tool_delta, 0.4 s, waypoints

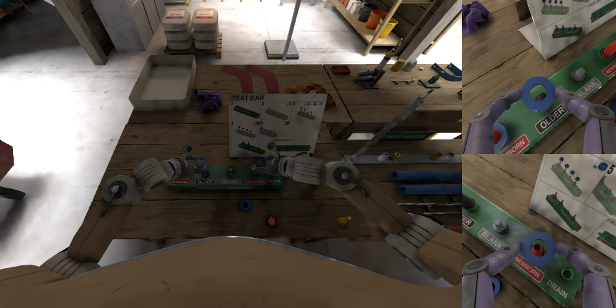R 116 578 334, -36 77 54, 83 0 55, 40, tips 0 -29 146, 0 28 146. L -120 578 336, 39 72 58, 83 0 -56, 40, tips 0 28 146, 0 -29 146. Base. Head 0 57. Camera 737, 0 84 54, 100 0 0

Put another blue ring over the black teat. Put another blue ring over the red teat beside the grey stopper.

R503495506500500500485t500510497i500485496 L499503504500500500485t500489497i500514496 B500500500 E500500
